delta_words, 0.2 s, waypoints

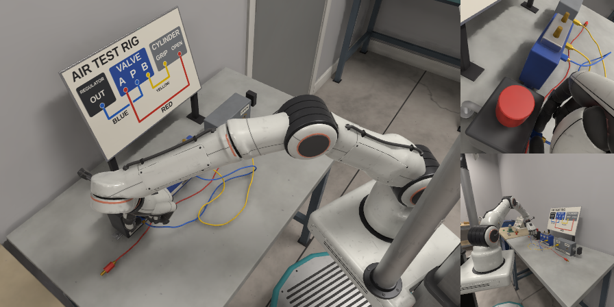R -245 902 572, -26 96 -6, 59 21 78, 0, tips 23 50 155, 27 78 157, 10 64 89, -15 61 80, -31 59 72. Base. Camera 957, 0 74 68, 100 0 0

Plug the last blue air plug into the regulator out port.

R right 1 up 1 near 1 tipaway 0t502510495i501490494m500500500r500500500l501500500 B500500500
